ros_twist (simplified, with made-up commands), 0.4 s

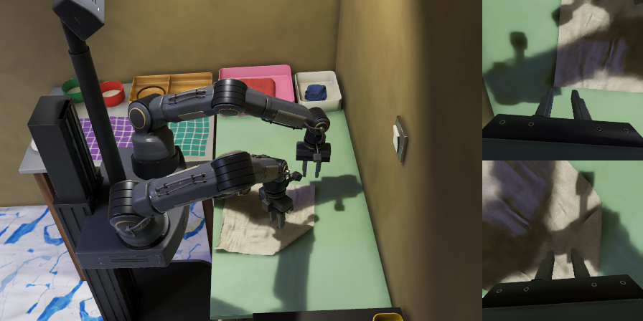R 464 -42 39, 4 -3 -100, 64 -77 5, 30. L 585 136 72, -6 -3 -100, -100 8 5, 31. Base. Camera 435 -1176 1368, -5 73 -68, 100 1 -6

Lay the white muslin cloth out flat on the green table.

right_twist: {linear: {x: -0.007, y: -0.015, z: -0.029}, angular: {x: 0.05, y: 0.05, z: -0.02}}
right_gripper: {position: 0.022}
left_twist: {linear: {x: 0.000, y: 0.000, z: 0.000}, angular: {x: 0.00, y: 0.00, z: 0.00}}
left_gripper: {position: 0.031}
cmd_vel: {linear: {x: 0.000, y: 0.000}, angular: {z: 0.000}}
